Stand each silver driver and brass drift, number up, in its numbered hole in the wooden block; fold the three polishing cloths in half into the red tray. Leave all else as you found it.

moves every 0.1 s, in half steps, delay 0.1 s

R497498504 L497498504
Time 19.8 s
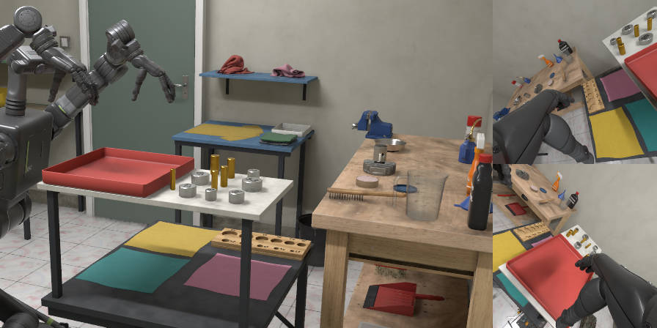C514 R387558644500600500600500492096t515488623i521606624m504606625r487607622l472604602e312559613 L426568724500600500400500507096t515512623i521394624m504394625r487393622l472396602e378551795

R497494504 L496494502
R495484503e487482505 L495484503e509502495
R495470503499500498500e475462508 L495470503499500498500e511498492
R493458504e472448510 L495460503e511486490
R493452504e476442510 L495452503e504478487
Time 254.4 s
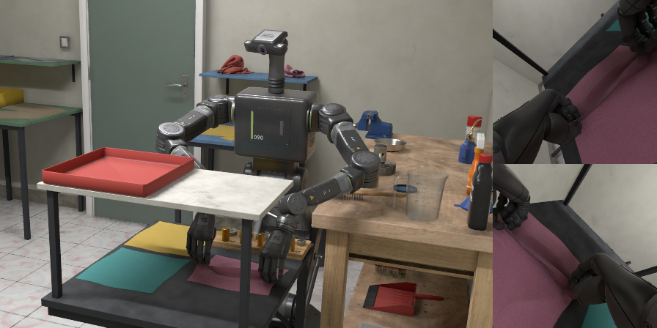C514 R475681669500600500485500401000t516552619i522557625m504555624r488552621l473554610e437607757 L522685652499600500548501588004t516459622i521442624m504439624r487441622l472439609e599618716

Lt501490496i499507498m500505499r500502500l500502500
Lt501489496i500507498
Lt502484493i500510497m500504499l500501500
Lt502483492i500511496m500505498r500501500l500501500
Lt502483492i499512496r500502500l500502500
hold
Lt502482492i499513496m501505499
Ll500501500
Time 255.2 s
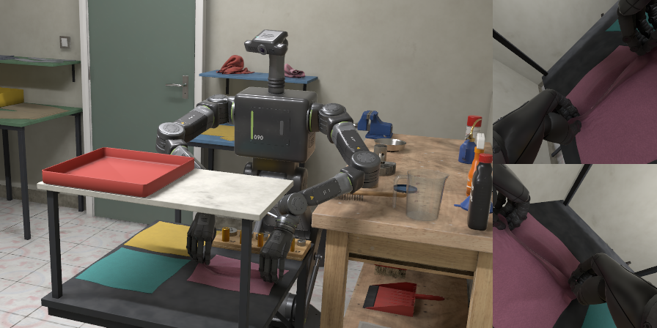C514 R475681669500600500485500401000t516552619i522557625m504555624r488552621l473554610e437607756 L522685653499600500548501588000t516457621i520443624m504444623r487445622l472443609e599618716

L501498502i500513495r500501500l500501500
R499492503 L501492502t502480491i500514495m500506498r500502500l500502500
R499484503 L501486502
R499474503 L499474503
R499468503 L500466504t502479490i499515494m500506497r500501499l500501500
R499462503 L500456504
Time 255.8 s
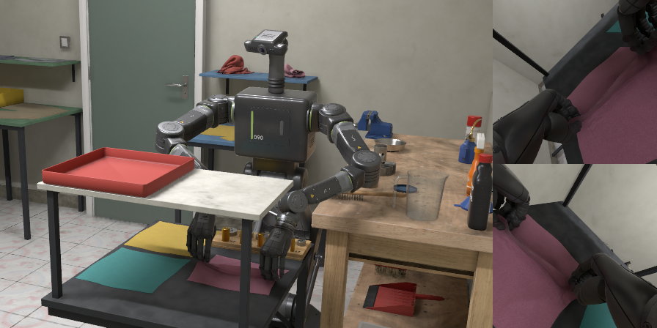C514 R475678669500600500485500401000t516552619i522557625m504555624r488552621l473554610e436606757 L522683653499600500548501588000t516457622i521443625m504444624r487447622l472446609e599617716

R503458505 L500452504r500501500
R501454506 L500448504
R501454506 L501450506501500497500
R500454509 L502448508
R502456512 L501450511
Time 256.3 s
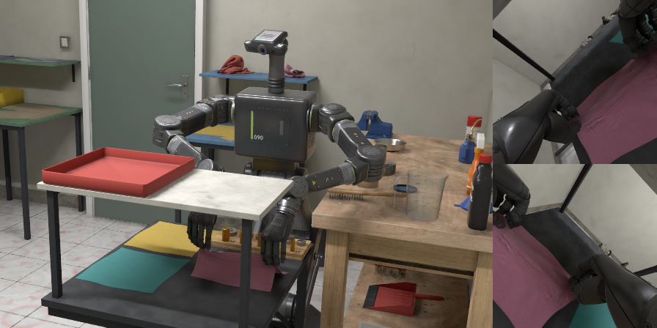C514 R475667670500600500485500401000t516552619i522557625m504555624r488552621l473554610e434600757 L523671653500600500548501588000t516457622i519443625m504445624r487449622l472446609e602612715

R504458516 L502450512e510474497
R505460518 L503454514e512474498
R507462521 L507456517
R508464523 L506460524
R508464528 L508458528
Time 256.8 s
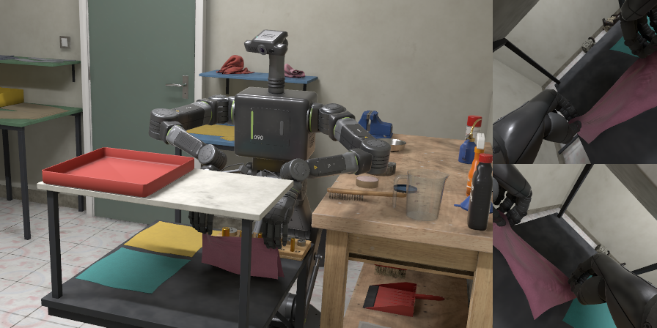C514 R477657674500600500485500401000t516552619i522557625m504555624r488552621l473554610e430594759 L523660656500600500548500588000t516457622i519443625m504445624r487449622l472446609e605606715

R509468529 L510464531
R510470533 L510464533
R510470533 L511466535
R508468532 L510466533
R509468529 L510466531
